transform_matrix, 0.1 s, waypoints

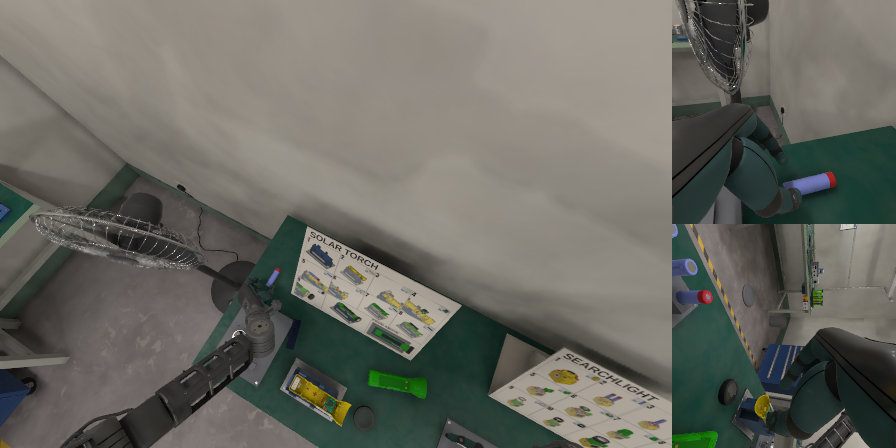R 15 -269 987, 38 67 -64, -86 51 2, 17, tips 15 24 124, 15 69 125, 6 44 75, -10 40 66. L 356 246 839, 53 -21 -82, -38 -93 -1, 17, tips 15 -25 124, 15 -70 125, 7 -44 75, -10 -40 66. Base. Head 6 69. Camera 215 6 1790, 36 4 -93, 10 -99 0
right matrix: -0.339 -0.861 0.380 0.015 -0.541 0.509 0.670 -0.269 -0.770 0.022 -0.638 0.987; gripper: 0.017; thumb: 0.015 0.024 0.124; index: 0.015 0.069 0.125; middle: 0.006 0.044 0.075; ring: -0.010 0.040 0.066
left matrix: 0.757 -0.376 0.534 0.356 -0.312 -0.926 -0.211 0.246 0.574 -0.007 -0.819 0.839; gripper: 0.017; thumb: 0.015 -0.025 0.124; index: 0.015 -0.070 0.125; middle: 0.007 -0.044 0.075; ring: -0.010 -0.040 0.066
base: 0.000 0.000 0.000
head: 0.100 1.200

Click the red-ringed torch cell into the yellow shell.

right matrix: -0.339 -0.861 0.380 0.016 -0.541 0.509 0.670 -0.269 -0.770 0.022 -0.638 0.987; middle: 0.006 0.044 0.074
left matrix: 0.757 -0.378 0.534 0.364 -0.313 -0.926 -0.211 0.240 0.574 -0.007 -0.819 0.836; gripper: 0.018; middle: 0.007 -0.043 0.074
base: 0.000 0.000 0.001
head: 0.085 1.202
